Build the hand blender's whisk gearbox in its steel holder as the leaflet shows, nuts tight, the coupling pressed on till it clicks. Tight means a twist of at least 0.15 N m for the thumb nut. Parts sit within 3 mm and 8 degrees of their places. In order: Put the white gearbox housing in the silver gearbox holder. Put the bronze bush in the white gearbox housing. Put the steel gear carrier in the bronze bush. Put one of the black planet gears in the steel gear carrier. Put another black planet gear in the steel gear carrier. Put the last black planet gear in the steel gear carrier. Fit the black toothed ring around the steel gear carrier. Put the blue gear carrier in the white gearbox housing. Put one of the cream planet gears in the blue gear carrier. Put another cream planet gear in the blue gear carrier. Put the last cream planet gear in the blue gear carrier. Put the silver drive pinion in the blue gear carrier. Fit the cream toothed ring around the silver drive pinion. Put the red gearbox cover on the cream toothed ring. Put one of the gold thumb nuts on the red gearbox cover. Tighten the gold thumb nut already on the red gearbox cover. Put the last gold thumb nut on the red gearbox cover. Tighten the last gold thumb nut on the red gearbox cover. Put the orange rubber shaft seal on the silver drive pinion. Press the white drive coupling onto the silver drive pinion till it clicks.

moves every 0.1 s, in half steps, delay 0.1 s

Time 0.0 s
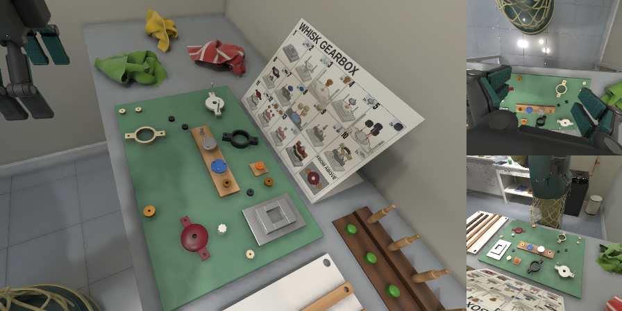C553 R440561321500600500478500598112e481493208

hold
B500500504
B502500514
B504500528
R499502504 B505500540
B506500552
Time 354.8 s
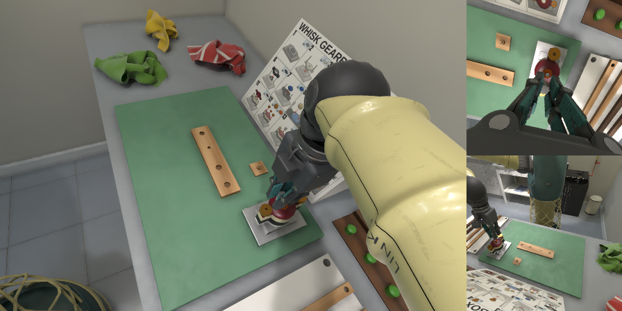C553 R540596302499600500541500409013e526511186

R506506502
R501502503
hold
hold
hold
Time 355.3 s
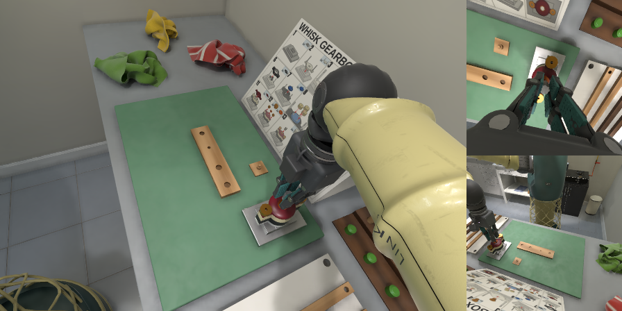C553 R543597303500600500542500409013e527511187

hold
R499500497
hold
hold
hold
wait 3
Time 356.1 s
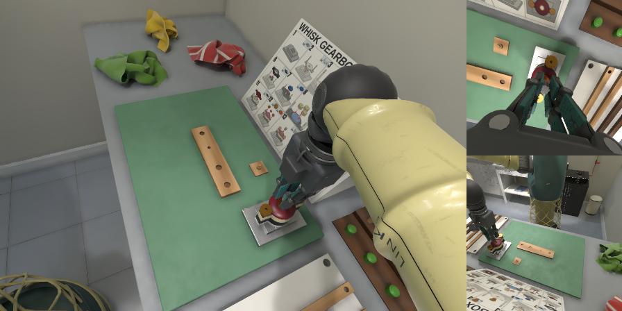C553 R543597303500600500542500409013e527511186

hold
R499508502
R501516503
R501516503
R499510502
R497506501
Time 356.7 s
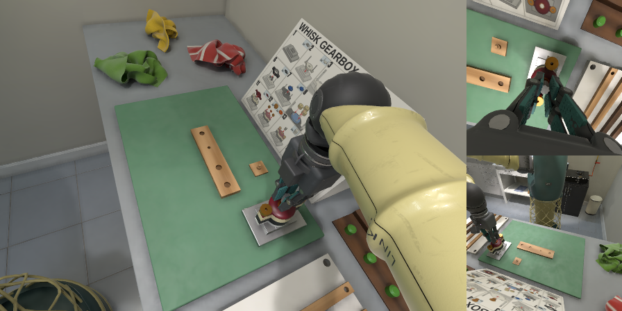C553 R543600303500600500542500409013e527512187

R497506501
R500508500
R500508500
R499508502
hold
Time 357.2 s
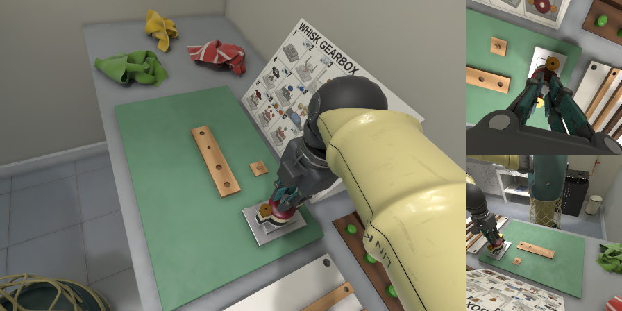C553 R543601303500600500542500409013e527513187

R501506498
hold
R500506500
hold
R498506499
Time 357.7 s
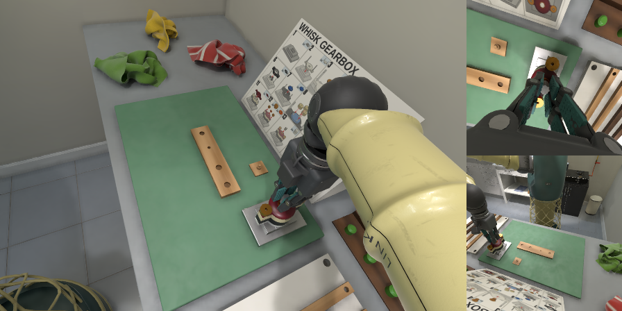C553 R543601303500600500542500409013e527513187

hold
hold
hold
hold
R500510500
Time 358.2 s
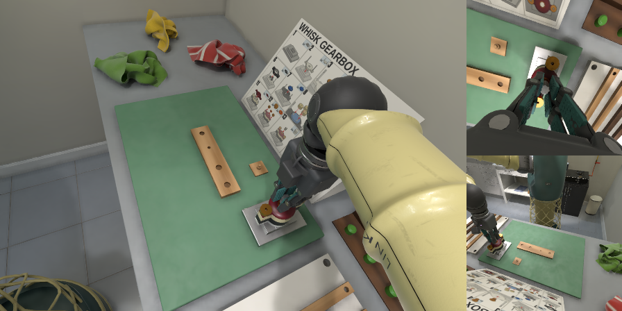C553 R543601303500600500542500409013e527513187

R499514502
R499516502
R500518500
R500520500
R499522502
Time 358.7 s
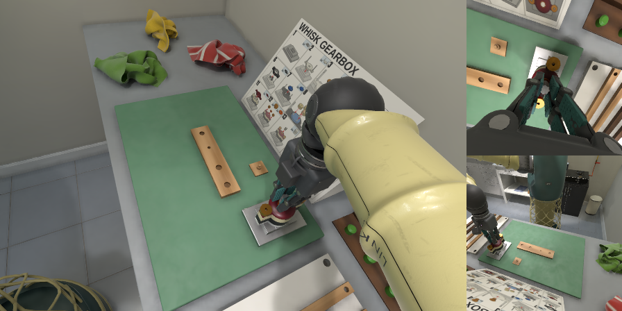C553 R543601303500600500542500409013e527513188

hold
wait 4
R499512502
R499508502
R499504502
R499500502
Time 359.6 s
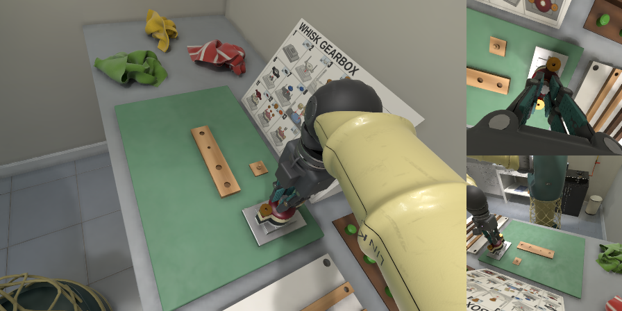C553 R543602303500600500542500409013e527513188

R499496502
R500492500
hold
hold
hold
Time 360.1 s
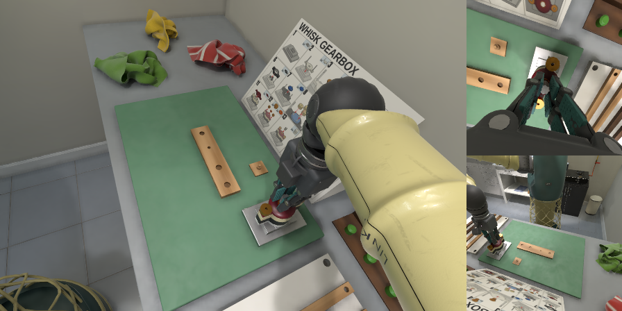C553 R543601303500600500543500409013e527513188

hold
hold
R498500499
R497502501
hold
hold
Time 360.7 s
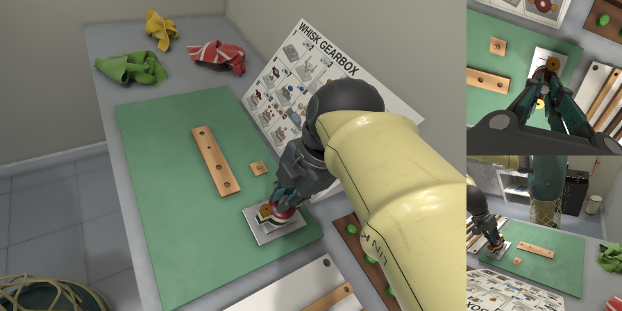C553 R543602303500600500542500409013e527513188

hold
R499500502
hold
hold
R496498502500500500510
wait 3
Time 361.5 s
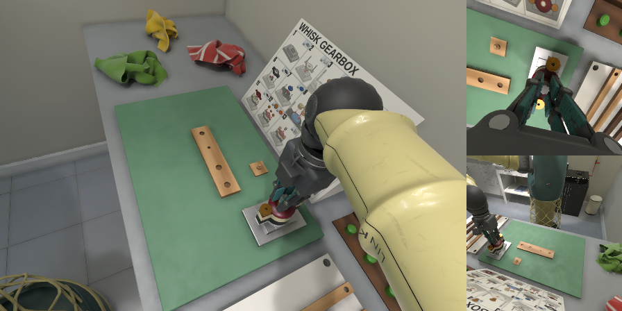C553 R543602304500600500542500409013e527513188

hold
hold
hold
R501500498
hold
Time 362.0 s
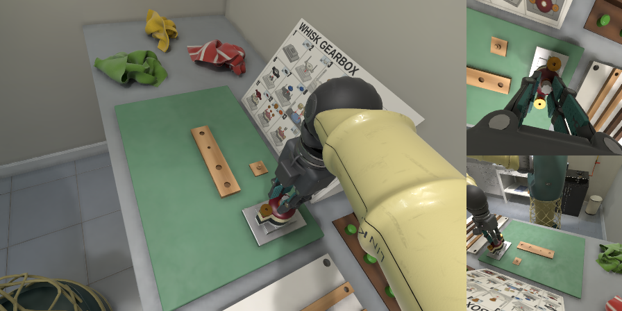C553 R542602304500600500542500409024e527513188

hold
hold
R497480501
R498460499
R495446497
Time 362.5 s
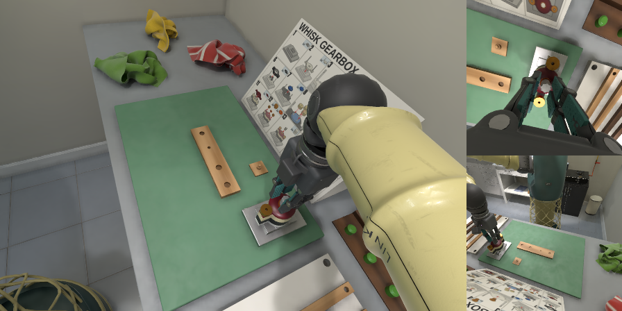C553 R543599303500600500542500409024e527512188

R489438495500500500536
R478432486
R470428480e489480469
R470436480
R473448483
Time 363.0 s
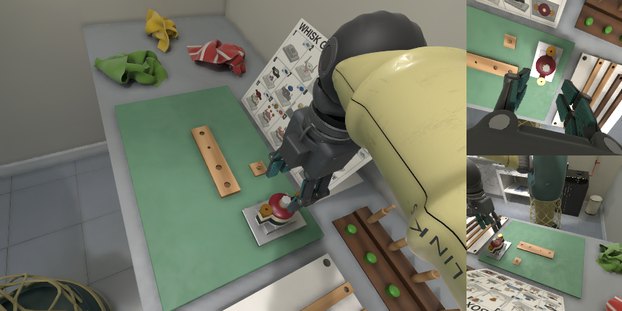C553 R538581300500600500543500410060e524506182

R482464488
R488478492
R495488497
hold
hold
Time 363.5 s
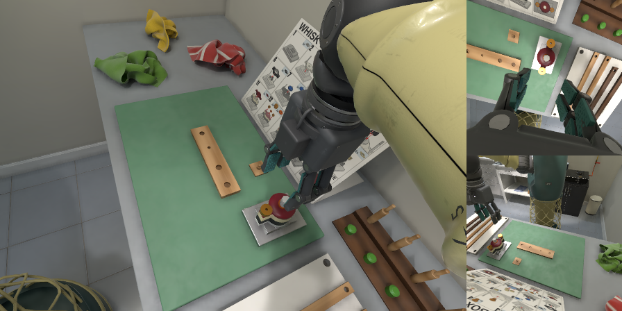C553 R534574297500600500542500409059e522503178

hold
hold
hold
hold
hold
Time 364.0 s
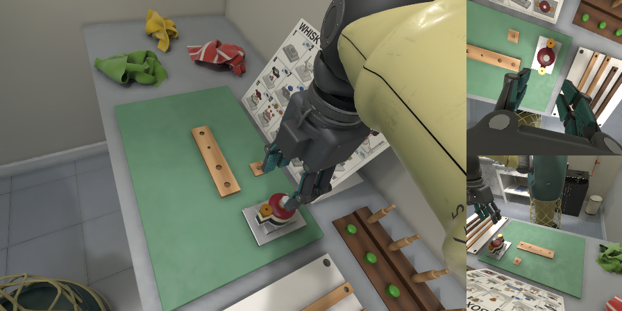C553 R534574297500600500542500409060e522503178

hold
hold
hold
hold
hold
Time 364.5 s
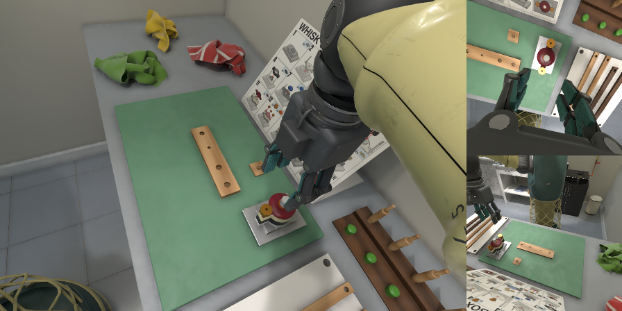C553 R534574297500600500542500409060e522503178

done
